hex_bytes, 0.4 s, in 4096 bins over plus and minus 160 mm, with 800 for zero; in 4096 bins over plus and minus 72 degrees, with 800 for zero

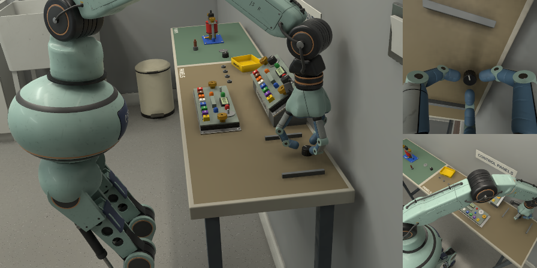R 202 527 989, 0 100 0, 98 0 -19, 36, tips 0 -26 133, 22 13 133, -23 13 133. Base. Camera 542, -3 43 90, 100 7 0

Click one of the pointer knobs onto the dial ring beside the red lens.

8047FF84E800800800D7F8007F98007C97E68008367DB801800800800
